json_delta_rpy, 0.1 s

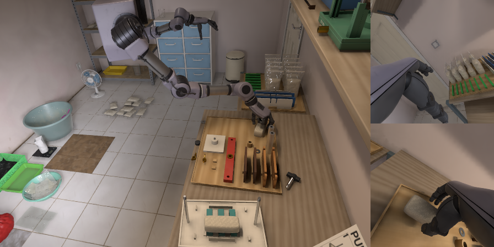R 632 -282 55, 0 0 -100, 81 -58 0, 59, tips 15 10 124, 24 83 126, 5 84 125, -11 40 66, -27 38 59. L 499 380 347, 43 0 -90, -90 0 -43, 96, tips 15 12 123, 26 -105 124, 5 -106 125, -16 -106 122, -40 -102 103. Base. Camera 163 -1252 872, 6 79 -61, 99 -13 -8

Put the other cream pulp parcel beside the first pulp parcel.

{"right": {"position": {"x": -0.5, "y": -0.6, "z": -4.3}, "grip": 0.62}}
